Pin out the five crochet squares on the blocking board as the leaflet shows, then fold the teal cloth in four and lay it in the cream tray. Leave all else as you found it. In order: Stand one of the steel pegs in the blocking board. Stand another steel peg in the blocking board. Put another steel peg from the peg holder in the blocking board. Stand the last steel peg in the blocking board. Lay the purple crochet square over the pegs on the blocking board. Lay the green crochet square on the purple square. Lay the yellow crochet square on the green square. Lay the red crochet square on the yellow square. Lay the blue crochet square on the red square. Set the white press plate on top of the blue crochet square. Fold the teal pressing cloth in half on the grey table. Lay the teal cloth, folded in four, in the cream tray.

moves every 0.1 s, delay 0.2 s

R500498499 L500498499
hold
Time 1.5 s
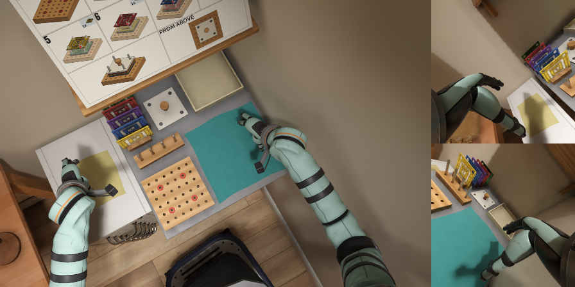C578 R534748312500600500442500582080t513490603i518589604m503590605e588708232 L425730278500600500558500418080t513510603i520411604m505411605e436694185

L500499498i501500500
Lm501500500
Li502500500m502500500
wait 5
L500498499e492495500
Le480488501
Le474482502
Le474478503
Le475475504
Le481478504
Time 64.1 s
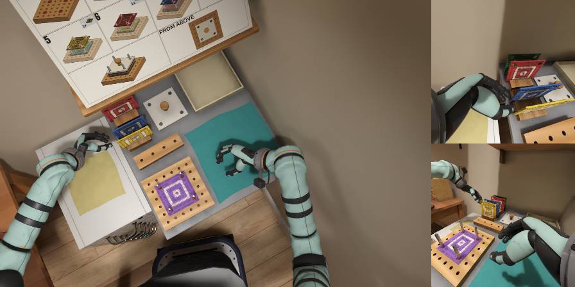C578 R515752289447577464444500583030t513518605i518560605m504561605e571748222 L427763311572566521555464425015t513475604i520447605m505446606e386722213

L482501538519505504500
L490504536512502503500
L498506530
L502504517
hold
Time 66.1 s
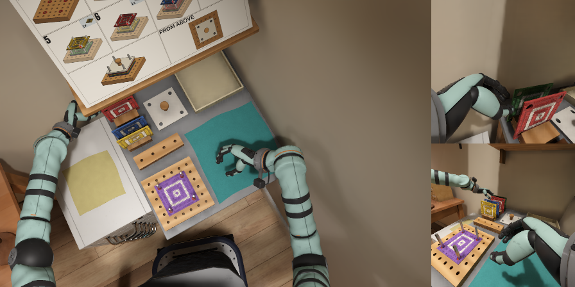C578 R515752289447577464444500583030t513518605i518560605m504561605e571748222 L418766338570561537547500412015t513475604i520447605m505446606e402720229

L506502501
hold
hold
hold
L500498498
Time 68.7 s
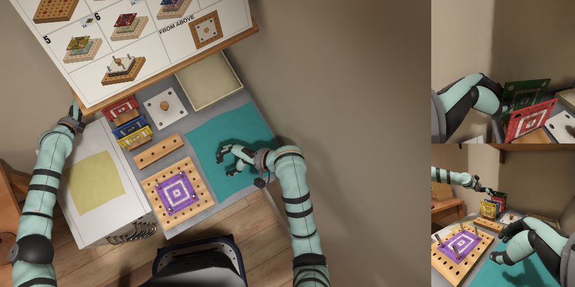C578 R516752290447577464444500583030t513518605i518560605m504561605e572748222 L422760340569562538547500412000t513468604i520456606m505455605e401718231

L507462490495500497500
L516476476487500492500e481487493
L523490464480501489500
L527499458476501487500
L528503456475501487500
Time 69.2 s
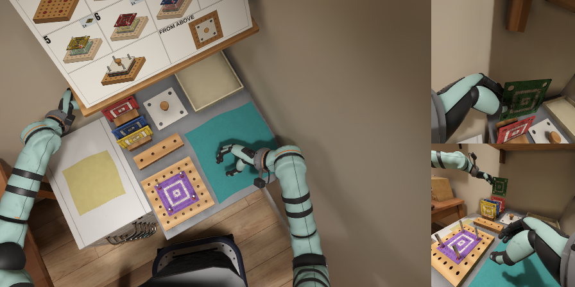C578 R516752290447577464444500583030t513518605i518560605m504561605e572748222 L425740335572561533548490413000t513468604i520456606m505455605e389710227

L529504456474501487500
L529505456474501486500
L529506456474501486500
L529508455474501486500
L528510455474501486500
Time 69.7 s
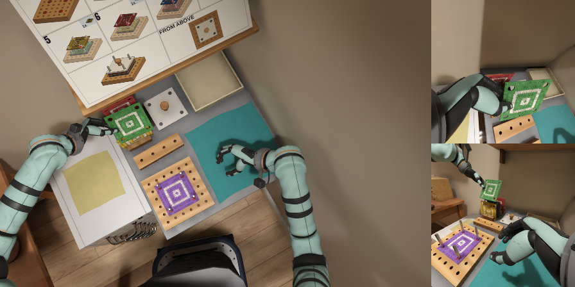C578 R516752289447577464444500583030t513518605i518560605m504561605e572748222 L439741314585552510541447426000t513468604i520456606m505455605e383707222

L528513456474501487500
L529517456474501487500
L529521456475501486500
L528524457476501486500
L525522462478500488500
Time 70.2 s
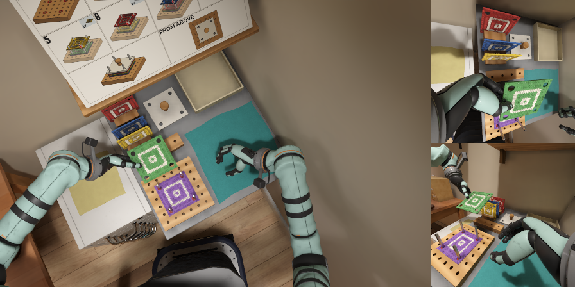C578 R515752289447577464444500583030t513518605i518560605m504561605e572748222 L455747290595529490523411460000t513468604i520456606m505455605e382710219

L521518468482500490500
L514513478488501493500
L506505490495501497500
L502500497
hold
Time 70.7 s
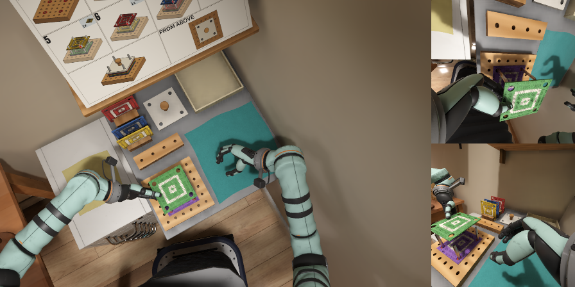C578 R516752289447577464444500583030t513518605i518560605m504561605e572748222 L469758270599502484501400497000t513468604i520456606m505455605e385719214

hold
hold
hold
L500499500
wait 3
L500501500500500503500
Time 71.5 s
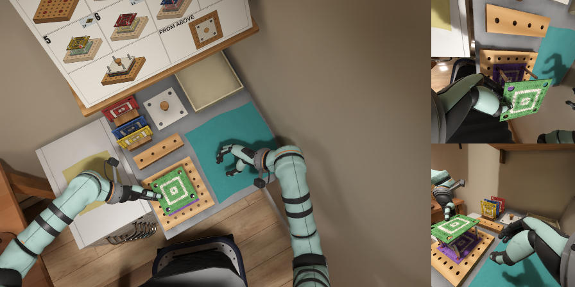C578 R516752289447577464444500583030t513518605i518560605m504561605e571748222 L470759269599500484500400500000t513468604i520456606m505455605e386720215

L501504500500500506500
L501506500500500506500
L501508500500500504500
L501511500500500503500
L501512499499500503500
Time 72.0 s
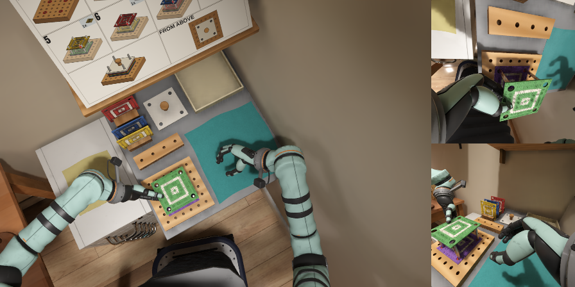C578 R516752289447577464444500583030t513518605i518560605m504561605e571748222 L470761269598507484507400500000t513468604i520456606m505455605e386719216

L500509499497500507500
L500506499494500512500
L501505499492500515500
L501506500492500516500
L501506500492500516500i497510496
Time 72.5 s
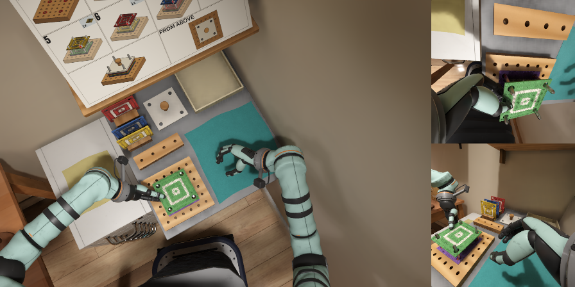C578 R515752289447577464444500583030t513518605i518560605m504561605e572748222 L470768269597519483521402507000t513468604i520456606m505455605e388717220

L500505499493500513500
L500502499497500508500
hold
hold
Lt502489496i499507497m500506497
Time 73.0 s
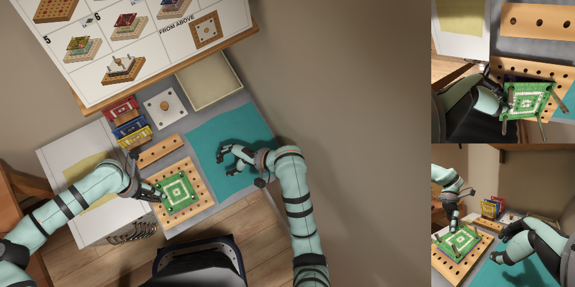C578 R516752290447577464444500583030t513518605i518560605m504561605e572748222 L470771270590538480541411518000t512468604i520456606m505455605e392711229

Lt501496499i500502499m500502499
Lt500501500i500499500m500499500
Lt500501500i499499500
L500499499t500502500i499498500m500498500
Lt500502500i500498500m500498500
Lt500506500i500493500m500493500
Li500492500
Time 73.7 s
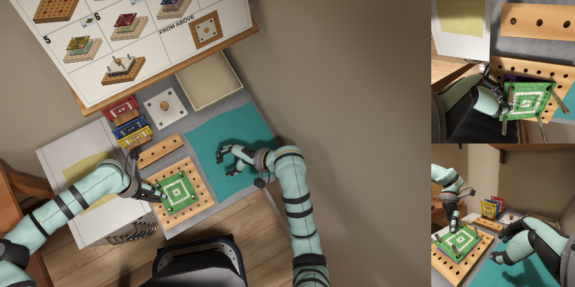C578 R516752289447577464444500583030t513518605i518560605m504561605e572748222 L470771269590538479541411518005t512470604i520454606m505453606e392711229

Lt501503500
Lm500499499
L498498499
L489495495501501500500i500500499
L479492493504501501500
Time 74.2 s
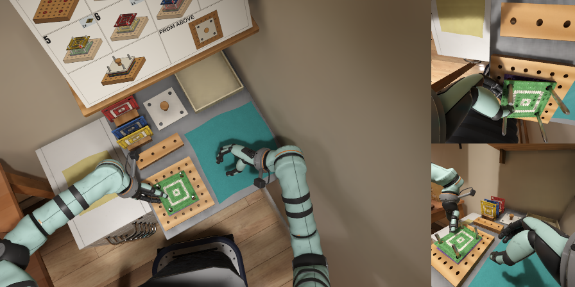C578 R516752289447577464444500583030t513518605i518560605m504561605e572748222 L470771269590538479541411518016t513475604i520446606m505446605e392711229

L476491502513503503500
L477491513522506505500
L478491519526507506500e486496487
L478491521527506506500e487499486
L478492520527506507500e487500485
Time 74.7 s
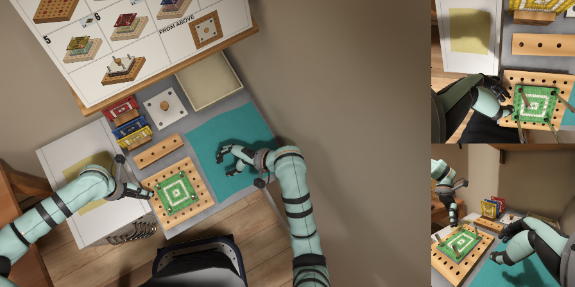C578 R515752289447577464444500583030t513518605i518560605m504561605e572748222 L459768272587547484547412493016t513475604i520446605m505447605e385707224

L478492520528507507500
L478492520528507506500
L478492520528506506500
L478492520528506507500
L478493520528506507500
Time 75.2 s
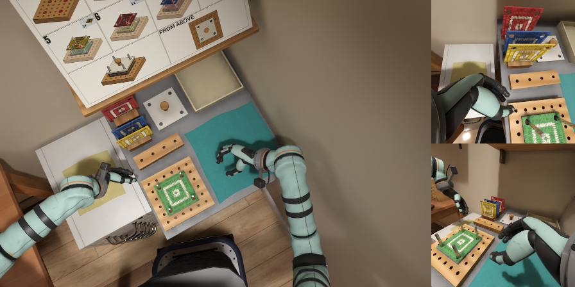C578 R516752289447577464444500583030t513518605i518560605m504561605e572748222 L446765284578562502553435446016t513475604i520446605m505447605e378707215

L478493520528506506500
L478494520528506506500
L480495520527505506500
L484498521524505505500
L495504522517503503500
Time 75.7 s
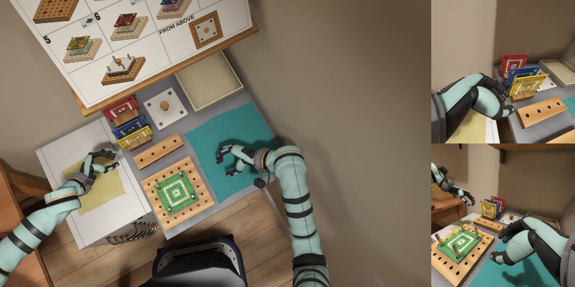C578 R515752289447577464444500583030t513518605i518560605m504561605e572748222 L433761296571565526550479416016t513475604i520446605m505447605e374712205

L505508521509501502500
L506506513504500501500
hold
hold
hold
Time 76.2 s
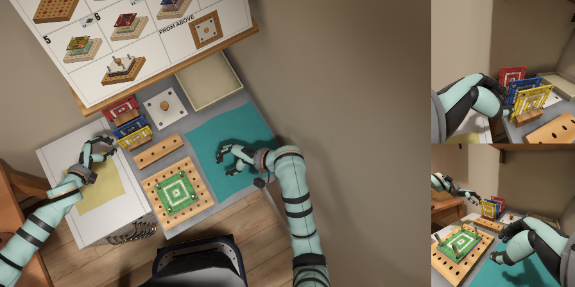C578 R516752290447577464444500583030t513518605i518560605m504561605e572748222 L432764306569562537547500412016t513475604i520446605m505447605e380720205

L507504502501499500500
L514510505
L516512506
L513510506500499500500
L507505503
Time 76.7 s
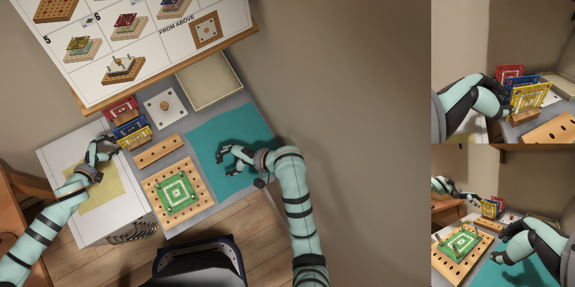C578 R515752289447577464444500583030t513518605i518560605m504561605e572748222 L435767308569561538548500412016t513475604i520446605m505447605e383723206

hold
hold
L501498499t500498500i500501500m500502500
Lt500496500i500503500m500504500
hold
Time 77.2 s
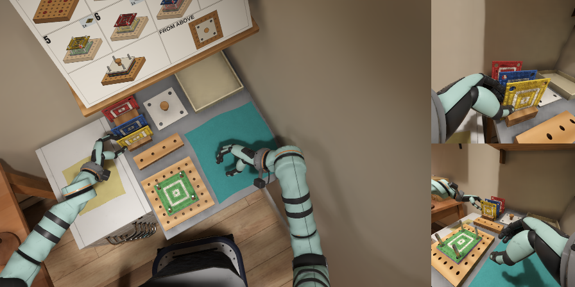C578 R515752289447577464444500583030t513518605i518560605m504561605e572748222 L438769309569561538548500413016t513475604i520446605m505447605e387727208

Lt500496500i500503500m500504500
Lt500496500i500503500m500504500
Lt500496500i500503500m500504500
Lt500496500i500503500m500504500
Lt500501500i500503500m500499500
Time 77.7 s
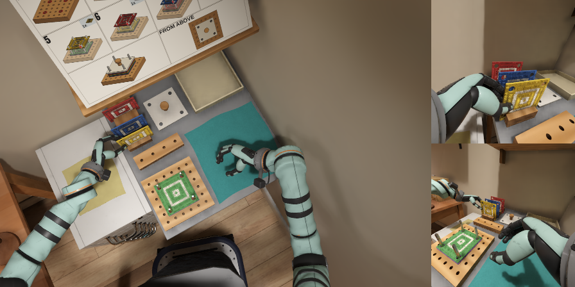C578 R516752289447577464444500583030t513518605i518560605m504561605e572748222 L438769310569561538548500413005t513470604i520450605m505453605e387727208

Li500504501m500499500
hold
Li500505500
Lt500493498i499503498m500503499
Lt501487496i499505497m500506497
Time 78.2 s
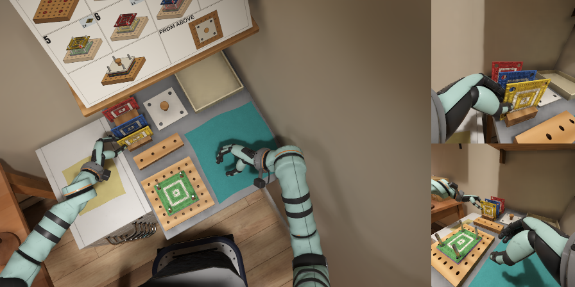C578 R516752289447577464444500583030t513518605i518560605m504561605e572748222 L438769309569561538548500413004t513470605i520454606m505453605e387727208

Lt502482493i498506496m499507496
L500496499t502484494
L500482499e493489503
L501468498499500499500t501486495i499508497e486481505
L507463491491500495500
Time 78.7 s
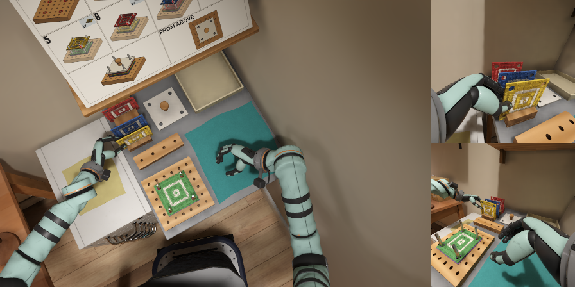C578 R516752289447577464444500583030t513518605i518560605m504561605e572748222 L438769309569562538548500413000t513467604i519455605m505455604e387727208

L513465483483500491500
L517469478478501488500
L518475476475501487500
L518482475475501487500
L518489475475501487500
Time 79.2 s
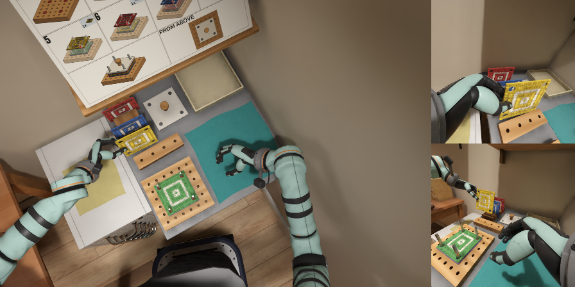C578 R515752289447577464444500583030t513518605i518560605m504561605e572748222 L444751302578558523547471416000t513467604i521455605m504454604e378712212

L519496476474501487500
L519502476474501487500
L519506475475501487500
L519510475475501487500
L519513475475501486500
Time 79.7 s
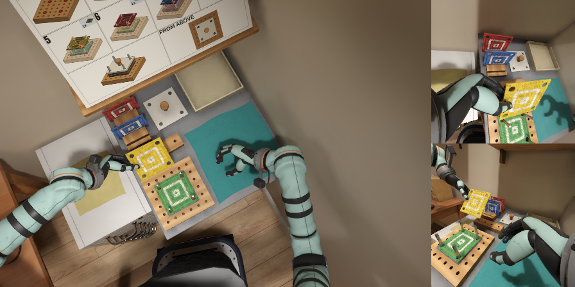C578 R516752289447577464444500583030t513518605i518560605m504561605e572748222 L455748288591542499533426441000t513467604i521455605m504454604e376702217

L519515474475500486500
L519515474476500487500
L518514476477501488500
L515512479480501490500
L511509484485500492500
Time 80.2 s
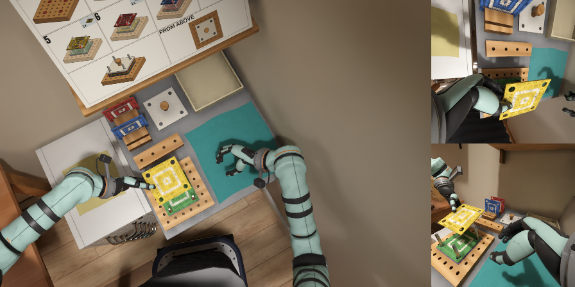C578 R516752289447577464444500583030t513518605i518560605m504561605e572748222 L465755274598513485510402482000t513467604i521455605m504454604e380708218

L507504491492500495500
L502500496
hold
hold
L500503501499500501500
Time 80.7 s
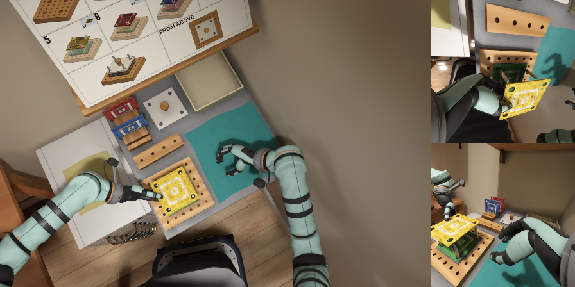C578 R516752289447577464444500583030t513518605i518560605m504561605e572748222 L470758269599500484500400500000t513467604i521455605m504454604e383714218

L501507502498500501500
L501510501498500501500
L500511500
L500511499499500502500
L500510499498500504500
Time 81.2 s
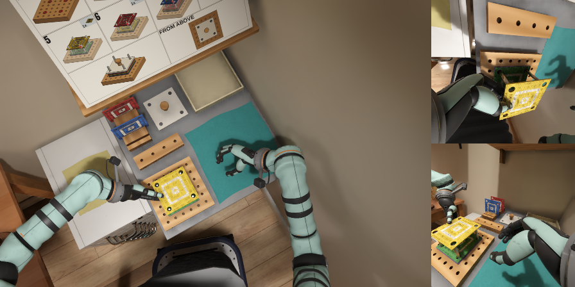C578 R516752289447577464444500583030t513518605i518560605m504561605e572748222 L470762270599500484501400502000t513467604i521455605m504454604e385715219

L500507499495500509500
L500505499493500514500
L501504499492500516500
L501504500492500516500
L501503500493500515500
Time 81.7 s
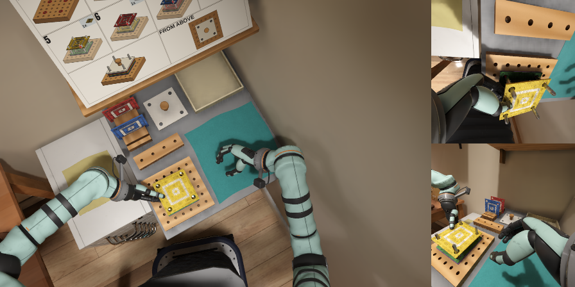C578 R516752289447577464444500583030t513518605i518560605m504561605e572748222 L470768269597514483516402511000t513467604i521455605m504454604e387713223

L500503499494500513500
L500501499497500508500
Lt503486495m500508497
hold
hold
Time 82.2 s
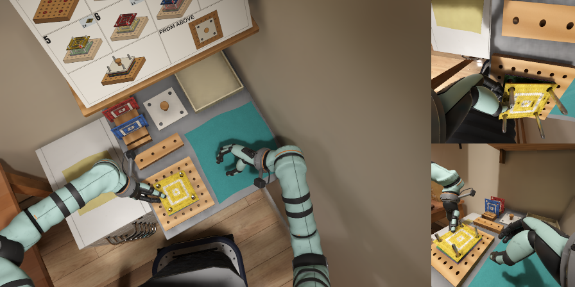C578 R516752290447577464444500583030t513518605i518560605m504561605e572748222 L470771270593532481536409522000t512467604i520456605m504453605e391706231

Lt501493498i499504499m500504498
Lt499500500i500501500m500500499
Lt500501500i500499500m500499500
Lt500501500i500498500m500498500
Lt500502500i500498500m500498500
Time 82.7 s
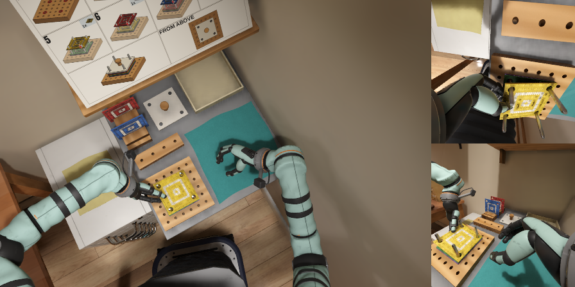C578 R516752289447577464444500583030t513518605i518560605m504561605e572748222 L470771270593532481536409521002t512468604i521455606m505453605e391706232

Lt500502500i500497500m499497500
Lt500505500i500494500m500495500
Lt501504500m500496500
Li499496500m501498500
Lt501502500
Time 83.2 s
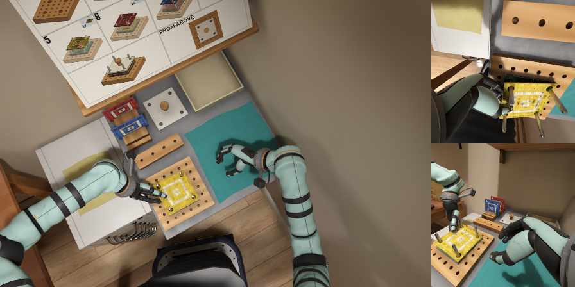C578 R516752289447577464444500583030t513518605i518560605m504561605e572748222 L470771270593532481536409521011t512472604i521450605m504448605e391706232

L494497497i500498500
L484494493t500501500i500497500
L477492498507502502500i500499500
L474491512517504504500
L474491524523505506500
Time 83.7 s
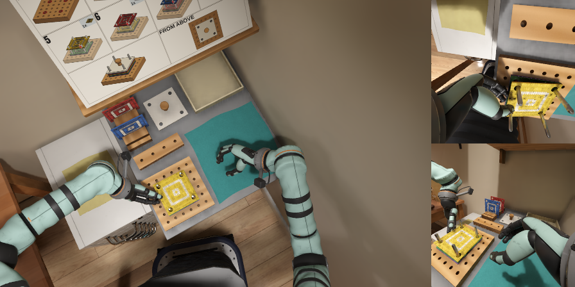C578 R516752290447577464444500583030t513518605i518560605m504561605e572748222 L465769268592533481537409520016t513475604i520446605m505446605e389705230

L475492528525506507500
L475492529526506508500
L474492529526505508500
L474493528526505507500
L475493528527506507500
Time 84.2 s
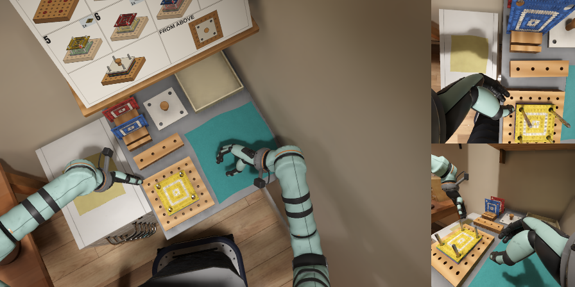C578 R516752290447577464444500583030t513518605i518560605m504561605e572748222 L450766282585552490548416476016t513475604i520446605m505447605e381700225

L474493528527505507500
L474493528527505507500
L474494528527505507500
L474494528527505507500
L474494528527505507500
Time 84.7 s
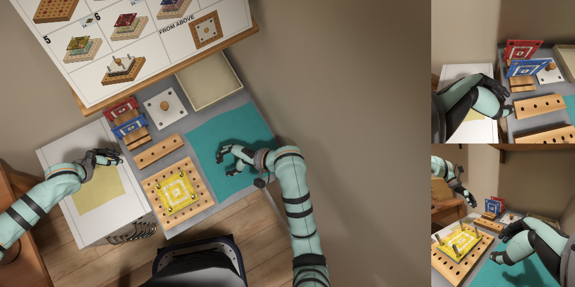C578 R515752289447577464444500583030t513518605i518560605m504561605e572748222 L435763299577563510553446435016t513475604i520446605m505447605e377700219

L475494529527505507500
L477496530525504507500
L480500534521504506500
L487504535515503504500
L497507532508500502500
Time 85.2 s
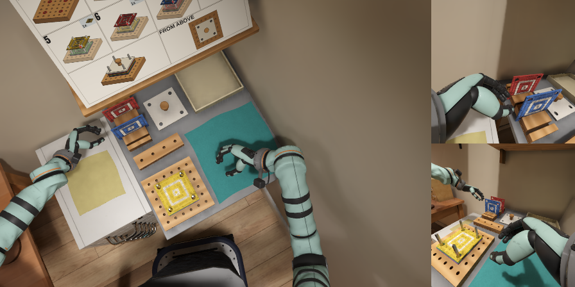C578 R515752289447577464444500583030t513518605i518560605m504561605e572748222 L421761316570563533550489414016t513475604i520446605m505447605e377707215

L501505523
L501501511
hold
hold
hold
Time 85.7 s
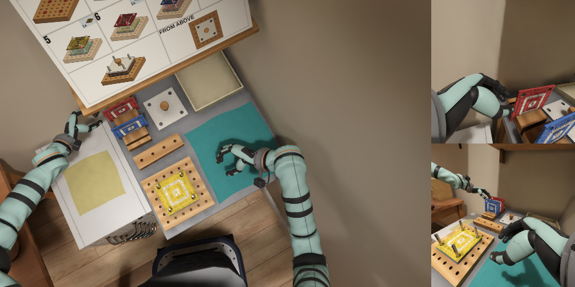C578 R516752290447577464444500583030t513518605i518560605m504561605e572748222 L419764328569562538549500413016t513475604i520446605m505447605e385705226

L507505498501497500500
L511511497501493500500
L509512500500493500500
L510509503
L508505503
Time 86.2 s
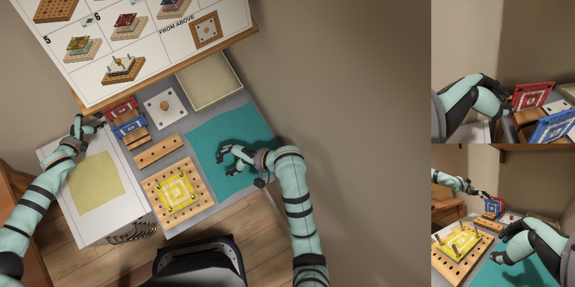C578 R516752289447577464444500583030t513518605i518560605m504561605e572748222 L422767328566562542554500416016t513475604i520446605m505447605e388715222

hold
hold
hold
hold
hold
Lt500496500i500505500m500505500
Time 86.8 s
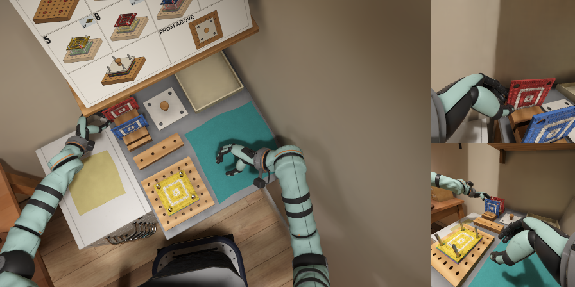C578 R515752289447577464444500583030t513518605i518560605m504561605e572748222 L424769329566561544555500417016t513475604i520446605m505447605e392719223

hold
Lt500496500i500505500m500505500
Lt500496500i500505500m500506500
Lt500496500i500505500m500505500
Lt500496500i500500499m500506499
Lt500496500m500500499
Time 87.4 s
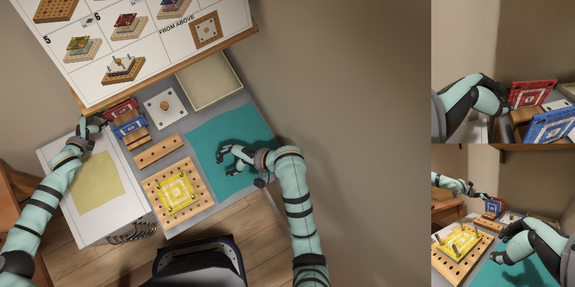C578 R516752289447577464444500583030t513518605i518560605m504561605e572748222 L424769329566561544555500417007t513471604i520451606m505452606e392719223

Lt500497499i499503499m500502499
Lt501492497i499507499m499505498
Lt501488495i498510498m499508496
L500489499t501490496i499507498m499506497
L500474499m500507497
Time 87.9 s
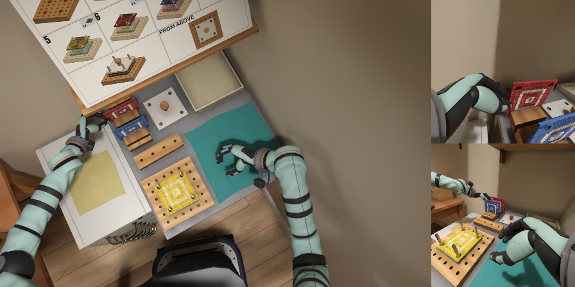C578 R516752289447577464444500583030t513518605i518560605m504561605e572748222 L424769329566561544555500417000t513467604i520454605m505455606e392719223

L501462498m500506497
L501456498t502489496e485482499
L500454499t502487495i498507497m499507496e485479501
L501454499t502487495i498508497e487478502
L506462492496500497500t503486495m499508496e487478501
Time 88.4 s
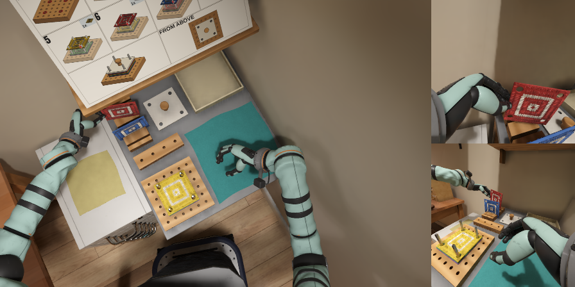C578 R516752289447577464444500583030t513518605i518560605m504561605e572748222 L424755329566562544555500417000t512467604i521455606m505456605e387715221

L514475481488501493500t503489496m500507496e487478500
L521490471481502489500t503487495e489481499
L525498466477502487500i497509496
L526503464476502486500t504487495i497509496m499505497
L527505463475502486500
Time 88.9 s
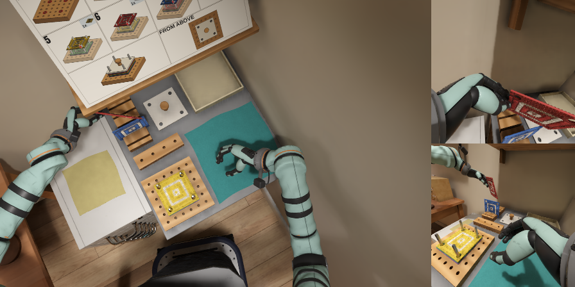C578 R515752289447577464444500583030t513518605i518560605m504561605e572748222 L430740322572561534554481418000t512465603i521456605m505459604e380704220

L527505463475502486500t504488495i497509496
L527505463475502486500i497510496
L526507463475502486500
L527510463476502485500
L527514463476502485500
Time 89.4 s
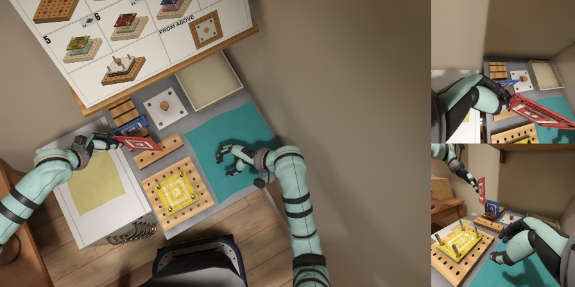C578 R515752289447577464444500583030t513518605i518560605m504561605e571748222 L443742304586550509543439433000t511464603i521456605m504459604e377700220

L527517463475502486500
L528521463475502486500
L528524462476502486500t505489495i496510495
L525524465478501487500
L520520471482501489500
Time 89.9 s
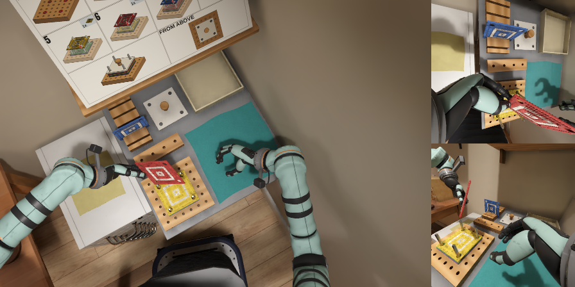C578 R515752289447577464444500583030t513518605i518560605m504561605e571748222 L460750282597521488517405473000t511464603i521456605m504459604e380706219

L513513481488501493500t506493498i497508497m501503499
L506505491495500497500t505497500i498506498m501501500
L502501497499500499500i498506498
hold
Lt503493498i498505498
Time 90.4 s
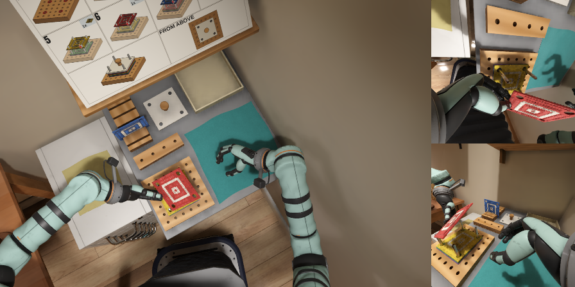C578 R516752289447577464444500583030t513518605i518560605m504561605e571748222 L470758269599500484500400500000t513466604i520456605m505459604e384715217

L500498499500500497500
L499499499501501491500
L499500499502502486500
L500501499502501484500i499507497
L500501499502501483500
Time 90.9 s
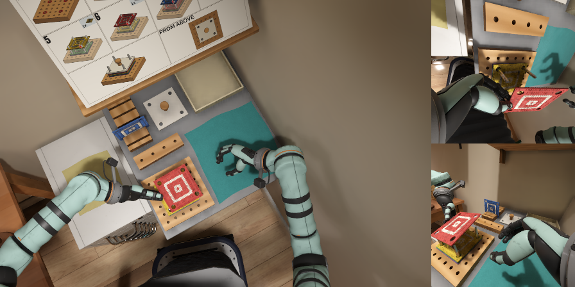C578 R516752289447577464444500583030t513518605i518560605m504561605e571748222 L470758269599496484496400500000t513467604i520455606m505459604e384717216

L500500499502502482500
L500500499502502483500e520524492
L501501499502501483500i498506498e524525492
L501501499501501483500e526522495
L501500498501502483500e527519498
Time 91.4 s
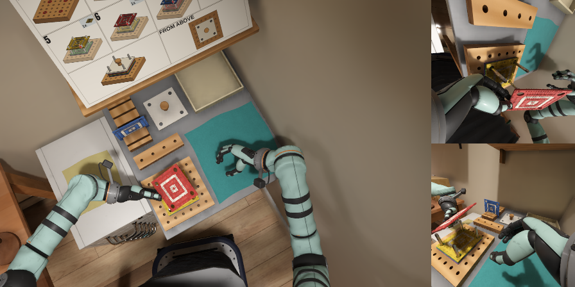C578 R516752289447577464444500583030t513518605i518560605m504561605e571748222 L469758269591464479463407496000t513467604i520456605m505459604e392729211

L501500498502502484500e526516500
L501500499502501486500
L501499499501501490500e518507503
hold
hold
